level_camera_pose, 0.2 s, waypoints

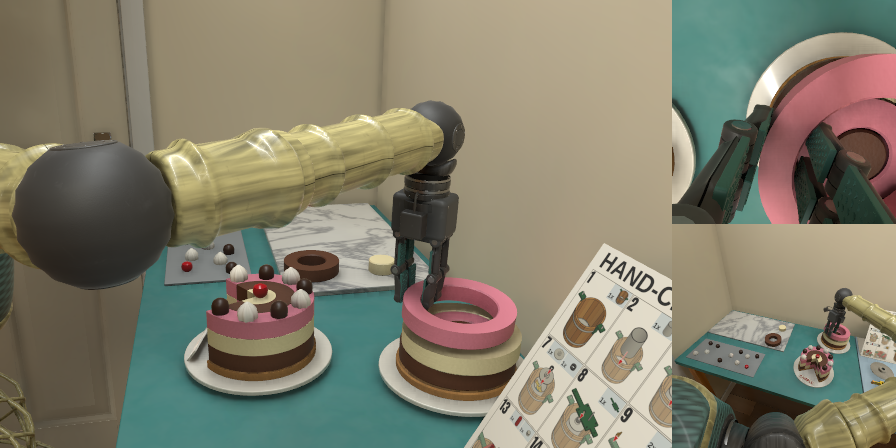R 128 372 816, -1 100 1, 86 2 -51, 29. Camera 481, 1 32 95, 100 -2 0
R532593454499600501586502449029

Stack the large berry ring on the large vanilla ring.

R532594453499600500586501449028
